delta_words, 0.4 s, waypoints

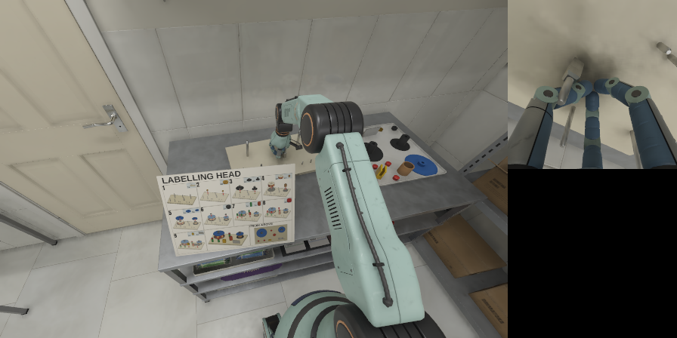R 115 676 670, -3 99 13, -92 3 -40, 4, tips 0 -9 146, 10 5 146, -9 5 147. Base. Head -12 50. Camera 1565, 0 76 65, 100 0 0

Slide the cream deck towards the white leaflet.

R right 8 down 3 near 27 tipaway 0 open 2t500497501i499500500m500500500 B500500500
